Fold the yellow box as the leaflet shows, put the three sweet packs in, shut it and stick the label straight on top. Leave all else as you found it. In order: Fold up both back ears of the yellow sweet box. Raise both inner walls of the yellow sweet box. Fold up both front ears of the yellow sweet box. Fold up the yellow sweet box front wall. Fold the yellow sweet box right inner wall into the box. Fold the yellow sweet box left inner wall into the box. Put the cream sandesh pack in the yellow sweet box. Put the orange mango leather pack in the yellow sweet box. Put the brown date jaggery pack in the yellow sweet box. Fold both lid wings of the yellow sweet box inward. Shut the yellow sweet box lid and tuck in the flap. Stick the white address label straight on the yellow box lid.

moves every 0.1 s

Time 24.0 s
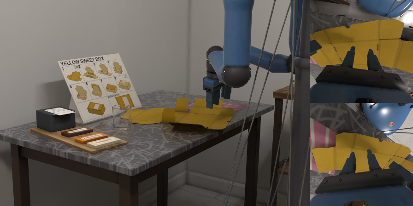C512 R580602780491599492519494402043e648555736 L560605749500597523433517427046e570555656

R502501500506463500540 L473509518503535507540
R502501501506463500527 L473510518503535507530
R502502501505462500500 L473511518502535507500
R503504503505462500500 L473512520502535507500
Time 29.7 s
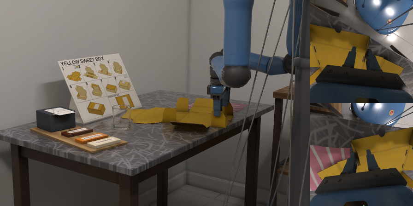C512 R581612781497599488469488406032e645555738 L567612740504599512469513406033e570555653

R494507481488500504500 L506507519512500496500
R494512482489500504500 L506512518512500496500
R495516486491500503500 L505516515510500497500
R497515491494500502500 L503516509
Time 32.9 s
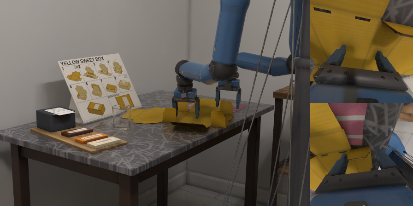C512 R584614787497600501595503469084e648555736 L535621767508597524405501531089e562553680

hold
R496500504500499500500 L501506502
R493500507500498500500 L501512503501499501500
R494500505 L501512502
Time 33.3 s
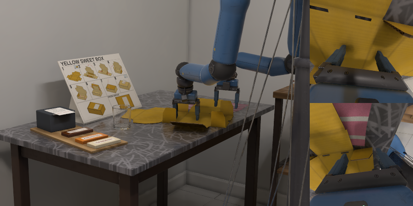C512 R582614789497600501596503471084e646555737 L536623768508597525405500530089e561553681

R494500503 L501511500
R492501503 L500514500
R489501505 L500515500
R486495506
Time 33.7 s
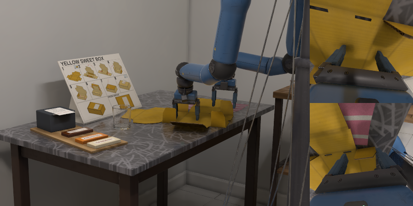C512 R580614789497600501595503470085e644555739 L536623768508597525405500530089e561553681

R482489507 L501516500
R480488507
R476488509
R473491510500500502500
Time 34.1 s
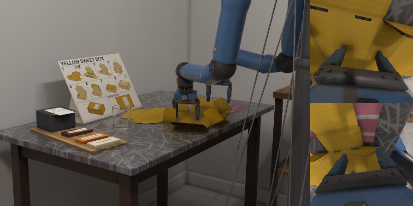C512 R573608791498600501595502470086e638555744 L536623768508597525405500530089e561553681

R475496509
R495505503
R519512493500500502484
R531516476500500504500
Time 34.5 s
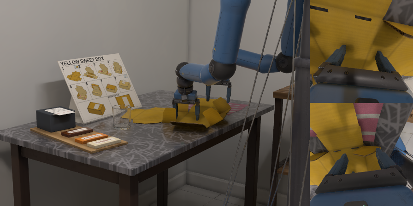C512 R573609791498600501595502470085e638555744 L536623768508597525405500530089e561553681

R529516462501499506500
R515519457499500504500
R500524460496500502500
R492524472496500501500
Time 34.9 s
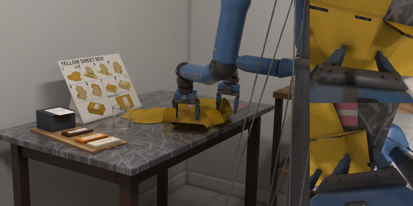C512 R580618771492600499595508471070e654555733 L536623768508597525405500530089e561553681

R492519485497500500490
R490510496498500499500
R489501502498500498486
R491493504
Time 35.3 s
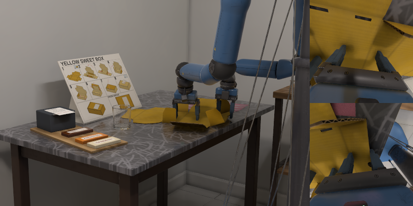C512 R578621768495600497595504470048e652555735 L536623768508597524405500530089e561553681

R488485506499500500476
R486484506
R481486508500500500465
R484490507
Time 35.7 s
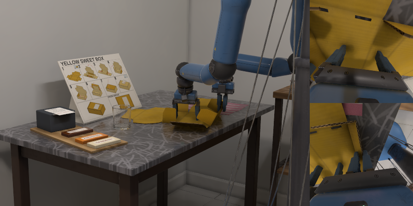C512 R575615769496600496595503470014e648555737 L536623768508597525405500530089e561553681

R486491506499499499500
R492495504499500497500
R494495504499500497500
R496495503
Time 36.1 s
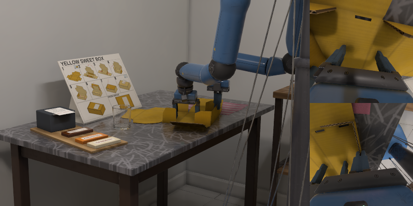C512 R570613771497600496595502470003e643555739 L536623768508597524405500530089e561553681

R497496503
R499498502
R500500502 L501515500
R500504502 L501511500
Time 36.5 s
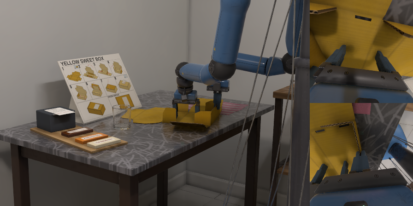C512 R570613771497600496595502470003e643555739 L536623768508597524405500530089e561553681

R501506501 L500505500
R502506501 L498498498498500501500
L494489494495500502500
L481481489490500503500
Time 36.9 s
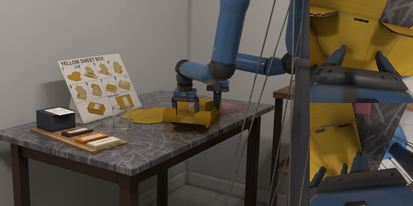C512 R569613771497600496595502470003e643555739 L533620765506598519405500530089e561553681

L469480483486500504500
L464486477486500504500
L465493472489500504500
L475498474493500502500
